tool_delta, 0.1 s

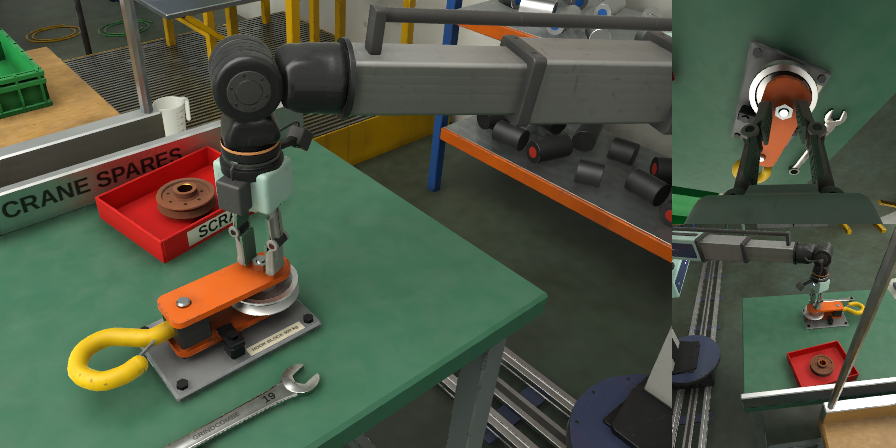R -90 484 602, 0 100 0, 87 0 -49, 28. Base. Camera 581, 0 59 81, 100 0 0

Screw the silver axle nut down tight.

R500500500501500431500 B500500500
